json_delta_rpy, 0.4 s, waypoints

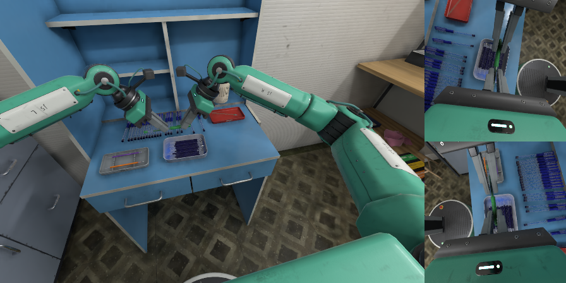R 601 -41 134, -1 58 -81, 100 1 0, 9. L 600 27 135, 0 -56 -83, -100 -1 1, 8. Base. Camera 135 -20 498, 69 -17 -70, -24 -97 0

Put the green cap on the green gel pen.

{"right": {"position": {"x": -0.1, "y": -0.5, "z": 0.2}, "rotation": {"roll": 0.1, "pitch": 0.1, "yaw": 0.0}, "grip": 0.00}, "left": {"position": {"x": 0.0, "y": 0.2, "z": 0.1}, "grip": 0.27}, "base": {"forward": -0.1, "left": 0.0, "turn_left": 0.0}}
